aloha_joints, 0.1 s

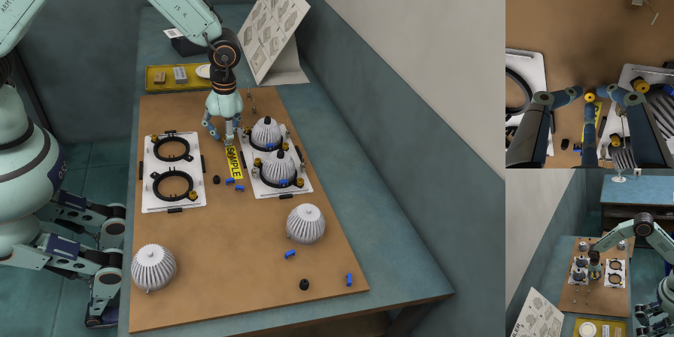R joints 6 30 97 1 43 17, 492 -52 31, -1 0 -100, 92 -40 0, 25, tips 0 -20 146, 18 10 146, -18 10 146. Torso joints 206. Base. Camera 377 -807 637, 19 70 -69, 98 -22 4
[0.098, 0.523, 1.695, 0.019, 0.751, 0.303, 0.18, 0.000, -0.020, 0.146, 0.018, 0.010, 0.146, -0.018, 0.010, 0.146, 0.206, 0.000, 0.000, 0.000]

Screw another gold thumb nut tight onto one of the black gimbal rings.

[0.098, 0.524, 1.695, 0.019, 0.751, 0.303, 0.12, 0.000, -0.016, 0.146, 0.015, 0.008, 0.146, -0.014, 0.009, 0.146, 0.206, 0.000, 0.000, 0.000]
